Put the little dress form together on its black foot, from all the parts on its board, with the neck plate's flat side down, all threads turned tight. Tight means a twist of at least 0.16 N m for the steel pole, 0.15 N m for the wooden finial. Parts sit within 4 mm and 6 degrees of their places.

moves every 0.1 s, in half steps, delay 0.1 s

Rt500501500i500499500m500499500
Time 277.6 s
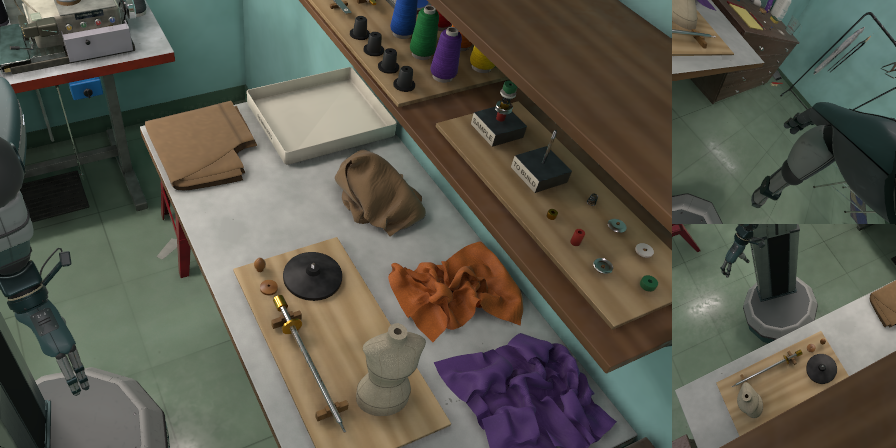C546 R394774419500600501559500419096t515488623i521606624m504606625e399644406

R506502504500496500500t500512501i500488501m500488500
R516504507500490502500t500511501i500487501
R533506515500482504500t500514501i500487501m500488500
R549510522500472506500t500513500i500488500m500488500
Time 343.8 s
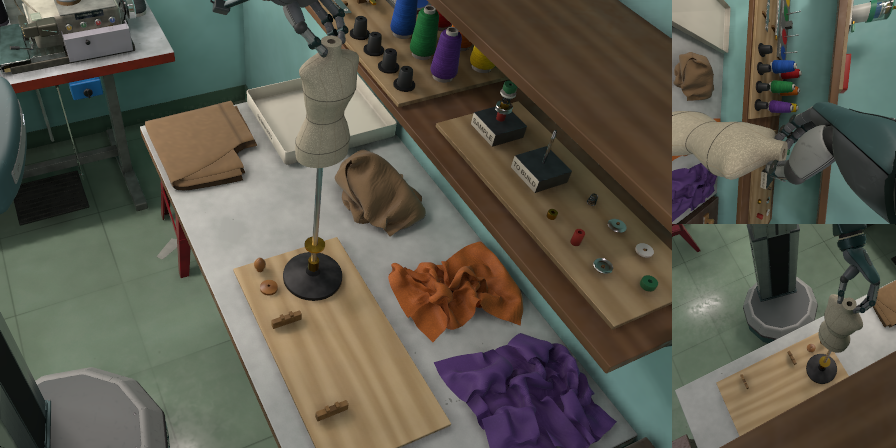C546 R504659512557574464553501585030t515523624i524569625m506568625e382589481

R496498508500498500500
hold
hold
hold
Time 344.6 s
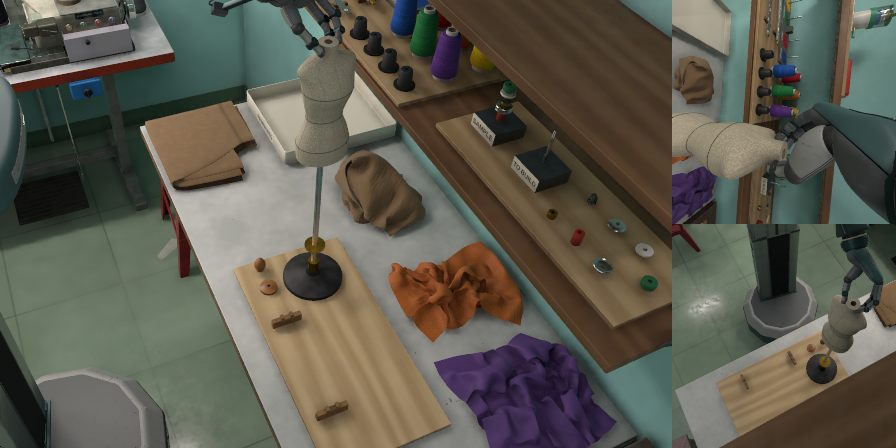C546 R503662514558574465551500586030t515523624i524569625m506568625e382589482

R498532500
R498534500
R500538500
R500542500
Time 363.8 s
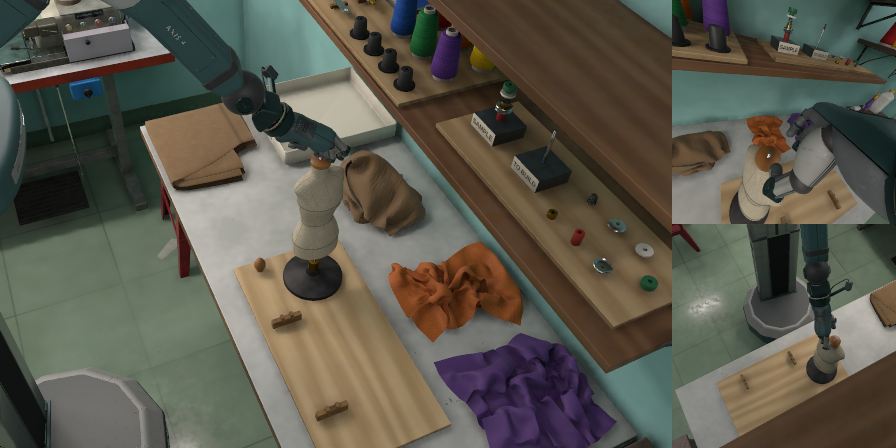C546 R504720509513591539595500469031t516515607i516579608m506544574e411609483

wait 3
Rt500500501i500500502m500500501
Rt501496508i500506510m499501512
Rt501487515i502516516m498514535
Rt499478514i505521513m499537546
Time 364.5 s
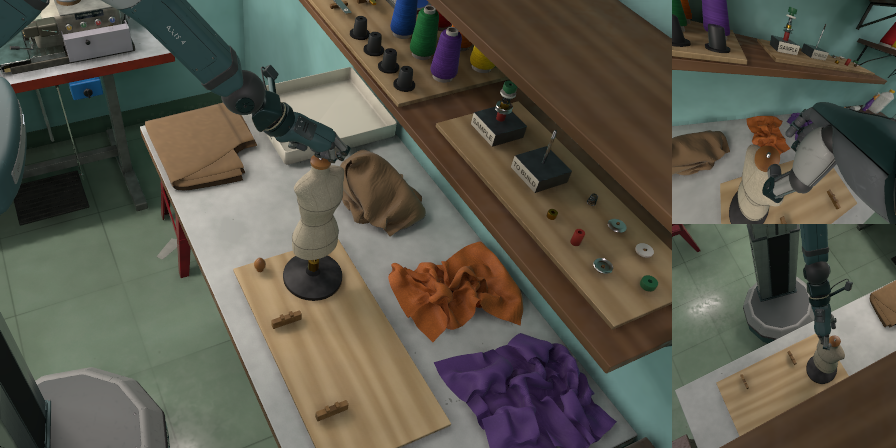C546 R504720509513591539595500469035t517513612i516583615m506544581e410608483

Rt498479508i507518506m501557537
Rt499487502i506509501m502544517
Ri503504499m501526502
Rt500497499m500512499
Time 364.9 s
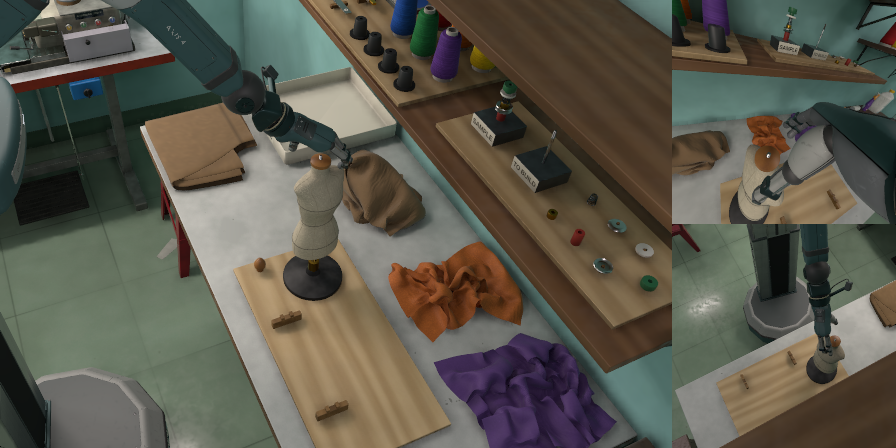C546 R504720509513591539595500469096t516490624i523605625m506597626e410608483

hold
hold
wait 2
R498500500t500502501i501501500m500498500
R494498502496496498500t500517502i501491500m500487501
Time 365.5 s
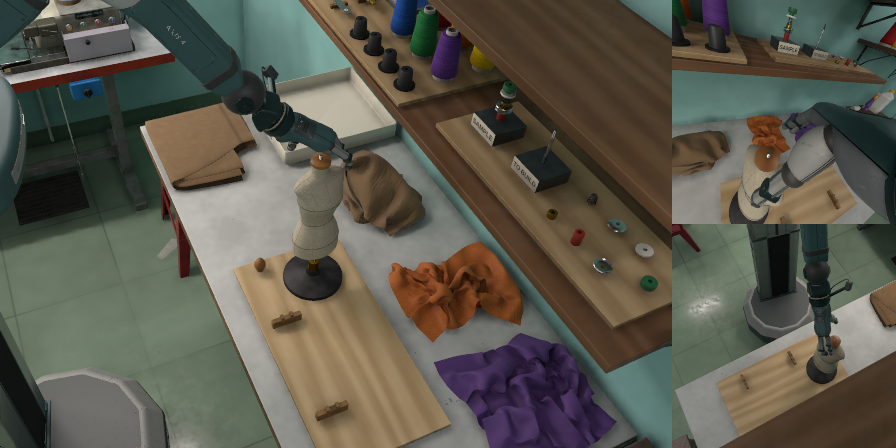C546 R504720509513591539595500469096t516487623i523602626m506606625e410608483

R486496503492490496500
R476492507488484494500i500491499m500488500
R468490511482478493500t499509499i500491499m500489499
R464490513480474493500t499510500i500489500m500489500
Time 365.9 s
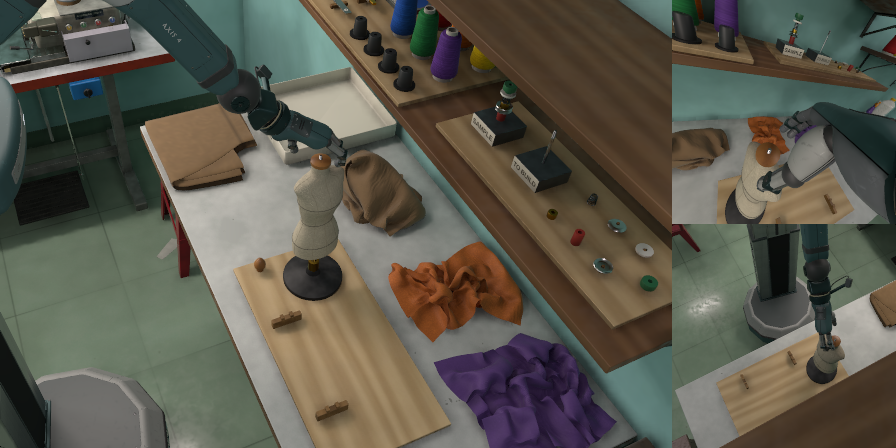C546 R501720510513593535597496475074t516503625i524592626m506593626e409607484

R462490513478472491500t500511500i500488500m500488500
R460490513476470491500t500503500i500499500m500499500
R460492513476470491500t501506499i500498499m500498499
R460496513478472491500t500502500i500497500m501497500
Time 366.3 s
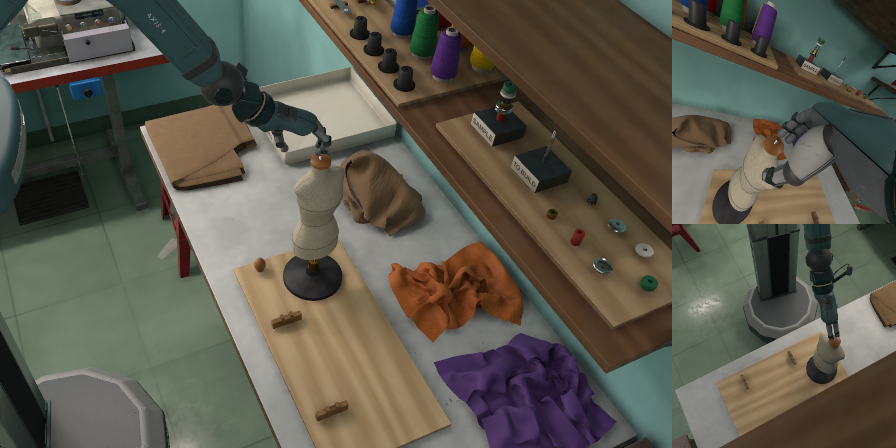C546 R493718512513596523599487496052t515514625i524580625m506581625e404603484

R462502513478472491500t500499500i500499500m500499500
R462508513478472491500t500503500i500497500m500497500
R464514513478472489500t500499500i499500500m500499500
R466522513478472489500t500504500i500498500m500498500
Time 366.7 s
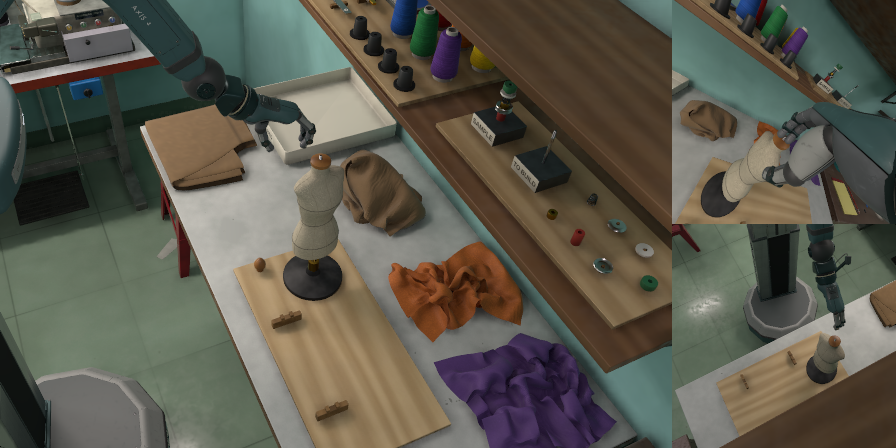C546 R486718514516598510596482519050t515515625i524580625m506580625e400600486

R466530513476472489500t499500500i500500501m501500500
R466538513476472489500t500504500i500498500m500498500
R470546511476472489500t500499500i500499500m500499500
R472556509476472489500t500499500
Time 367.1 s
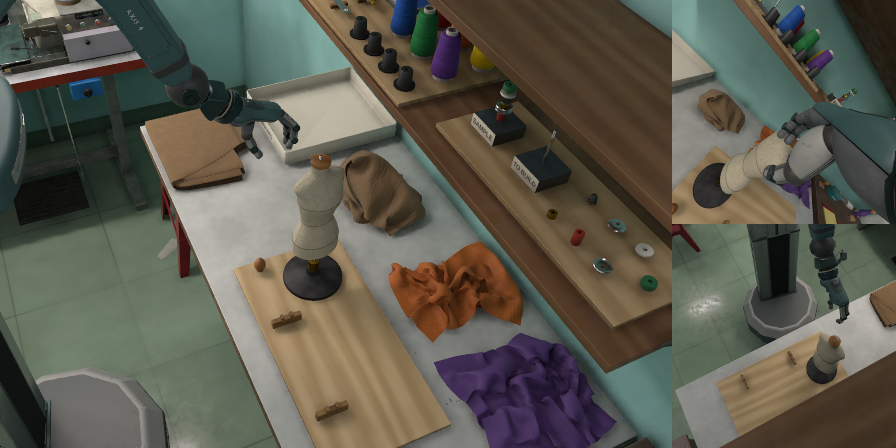C546 R479723515524597498589479541046t515517624i524578626m507578625e401601488

R472566509478472489500
R474578509477474487500
R476588509477474487500
R480600509475474487500
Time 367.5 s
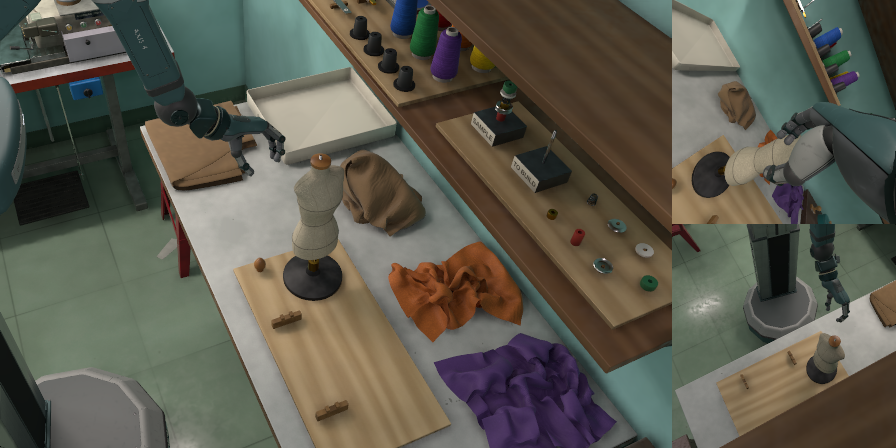C546 R474736517534593487577481561046t515517624i524577625m506577625e408609493

R482608507477474487500
R484614505477478487500
R488614504480480489500
R488616504482480489500
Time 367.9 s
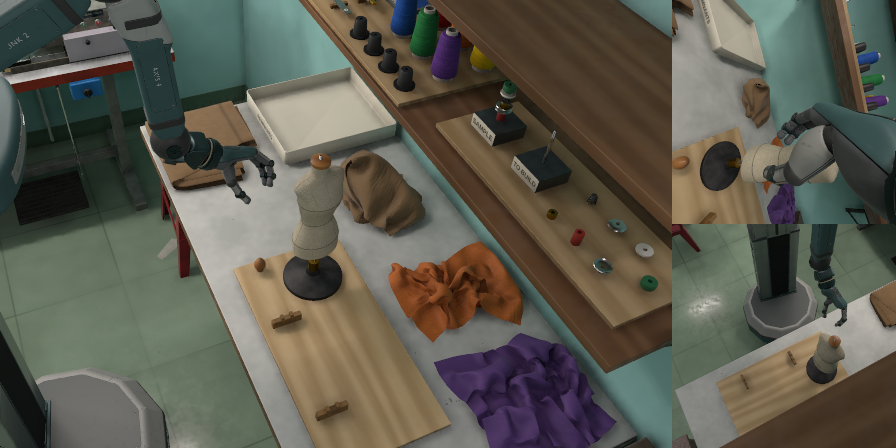C546 R471758518545587479563486576046t515516624i524577625m506577625e420627500

R488614504482480489500
R490614504482482489500
R490612502482482489500
R490608502484482489500
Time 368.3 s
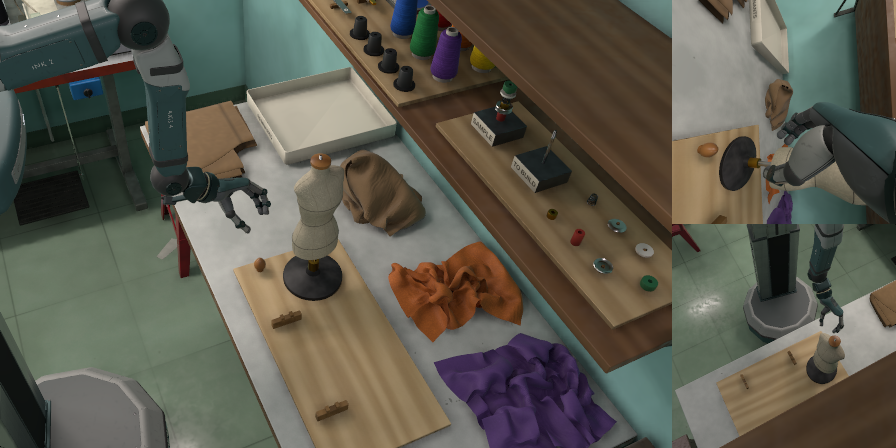C546 R469781518555579475551492586046t515516624i524577625m506577625e427651504

R490598502484484489500
R492574502488488492500
R494550502492492494500
R498524504
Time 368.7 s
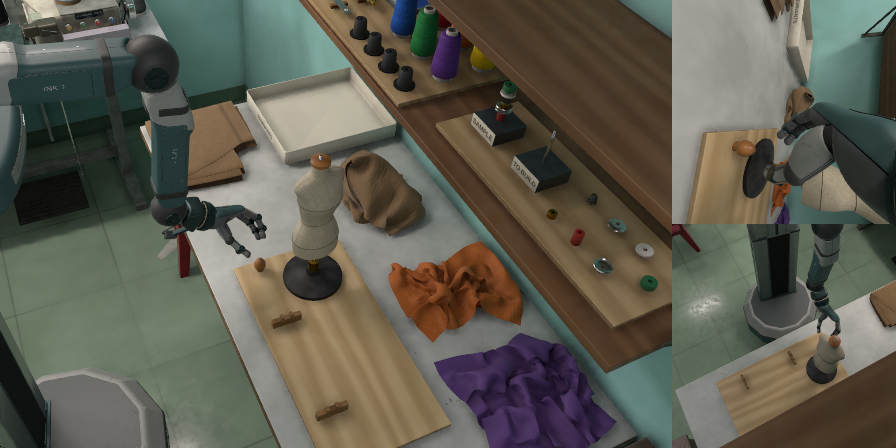C546 R468801518564572472541499591046t515516624i524577625m506577625e428672506

R498508502
hold
hold
hold
R504512500
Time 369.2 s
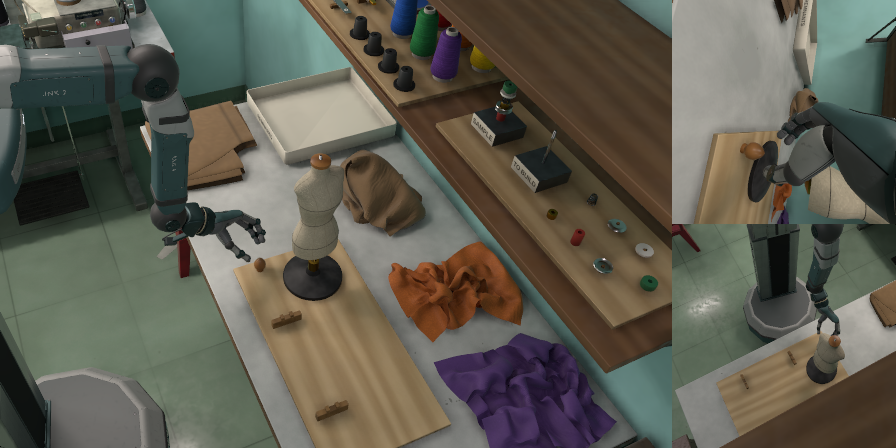C546 R468804518565571473539500592046t515516624i524577625m506577625e427676506

R508524498
R510534498500502500500
R510536498
R508534498
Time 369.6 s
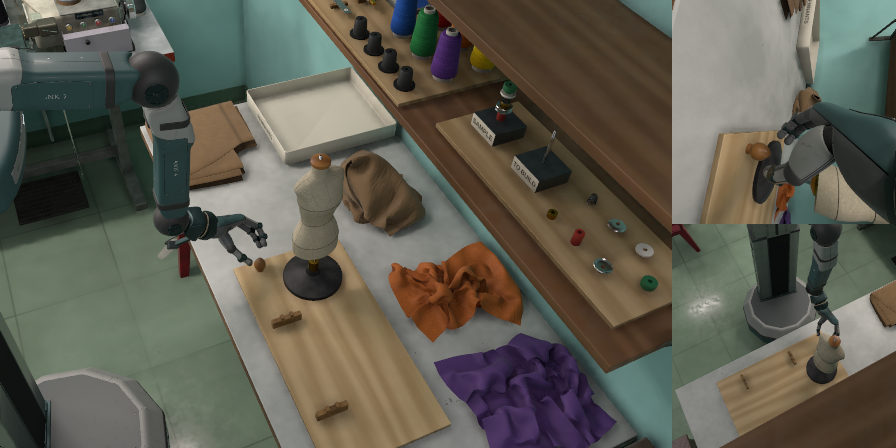C546 R469808518565571472540500592046t515516624i524577625m506577625e427680506

R506528498
R506524498500502500500
R506518498
R502512498
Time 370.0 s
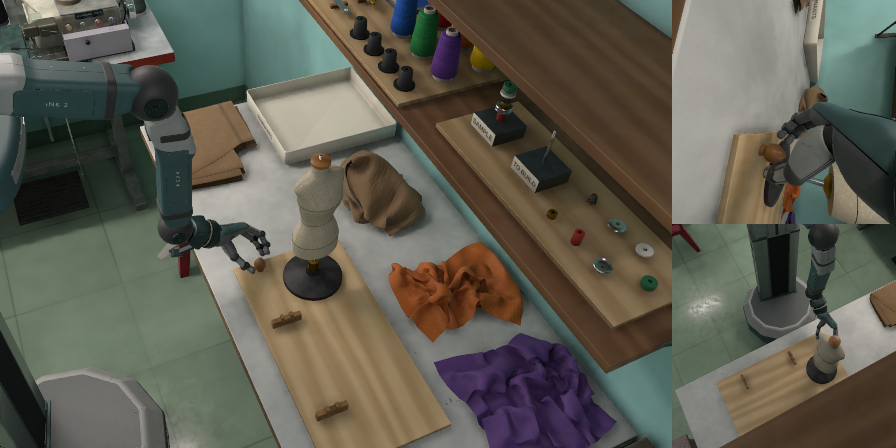C546 R471815518565571472540500592046t515516624i524577625m506577625e426686504

hold
hold
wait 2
Rt500505500i500495500m500495500
hold
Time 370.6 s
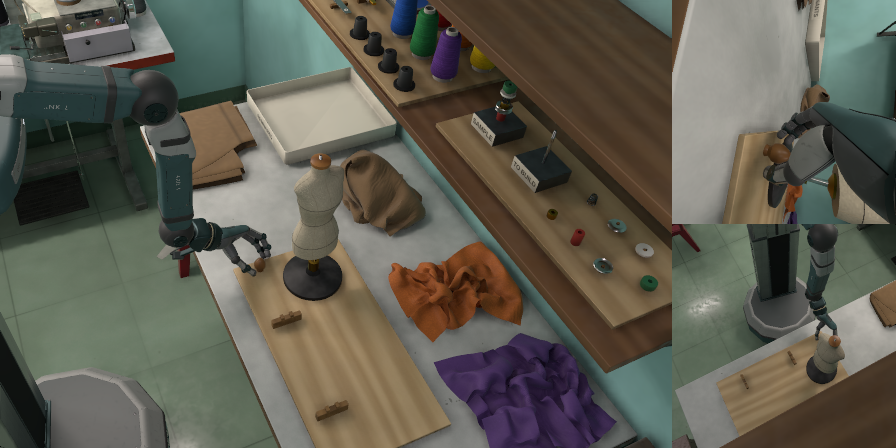C546 R471816517565571471541500591046t515517624i524577625m506577625e426688504

Rt500505500i500495500m500495500
Rt500504500i500495500m500495500
Rt500504500i500495500m500495500
Rt500504500i500495500m500495500
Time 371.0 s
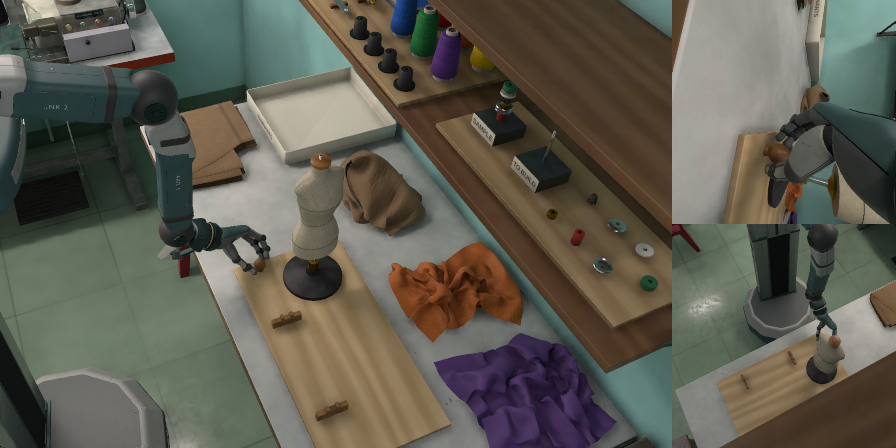C546 R471816517565571471541500591033t515522625i524570625m506570625e426688504

Rt500505500i500495500m500495500
Rt500505500i500495500m500495500
Rt500505500i500495500m500495500
Rt500501500i500499500m500499500
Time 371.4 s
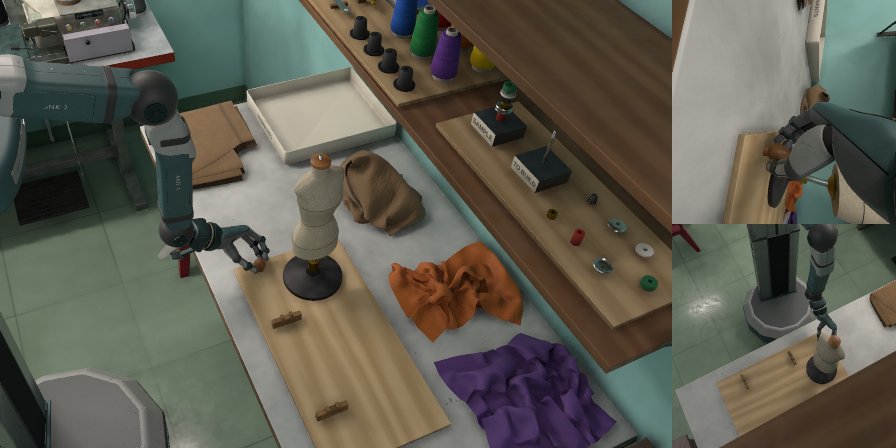C546 R471816517565571471541500591024t515526625i524565626m506565626e426688504

Rt500506498i500498499m500498499
Rt501511497i499497499m500496498
Rt501514496i499495498m500494497
Rt501512497
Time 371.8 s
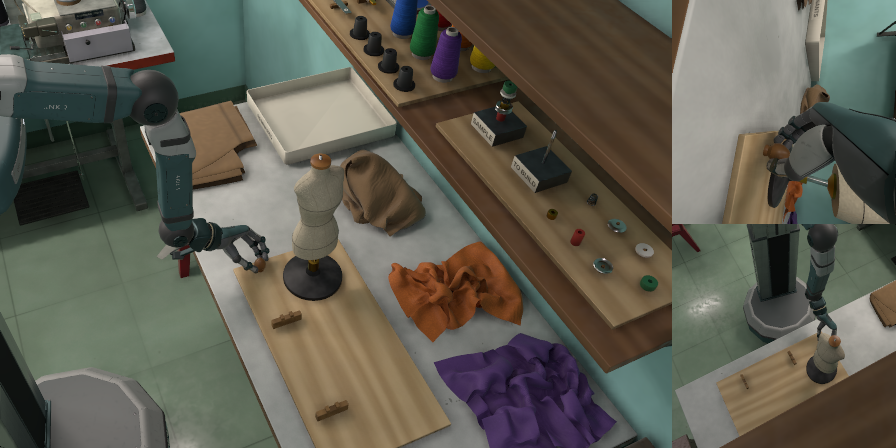C546 R471816517565571471541500591022t515527624i524564625m507565625e426688504

Rt501512497i499494498
hold
R500492500
R500478500
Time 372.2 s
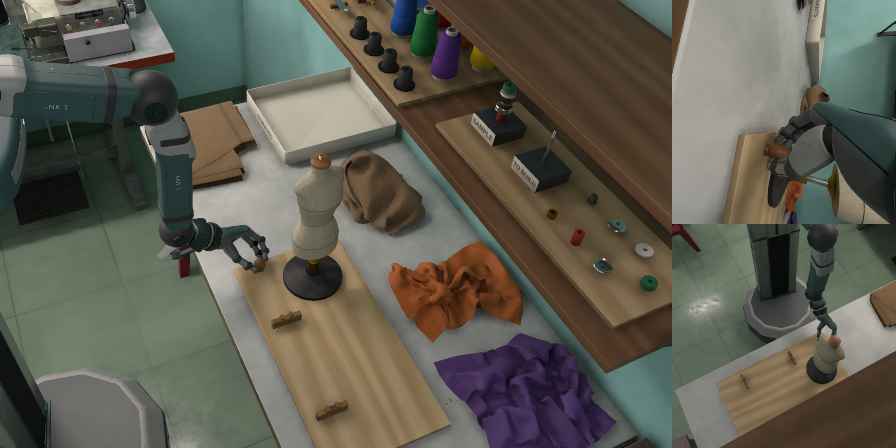C546 R471816517565571471541500591022t515527624i524564625m507565625e426688504

R502460500
R502440500
R502436500
R500448498
